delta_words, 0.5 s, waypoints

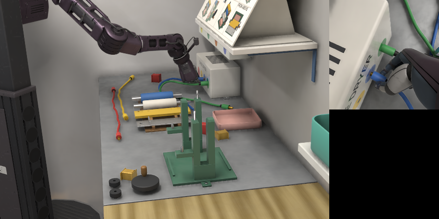R 108 577 1950, 39 60 70, 15 71 -69, 6, tips 12 25 104, 13 49 105, 6 38 53, -9 36 47, -18 35 43. Base. Camera 1447, -2 34 94, 100 5 0

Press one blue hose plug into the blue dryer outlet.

R right 16 up 7 away 6 cw 9 tipleft 2 close 6t505532485i507469482m500500499r500499500l500500500 B500500500
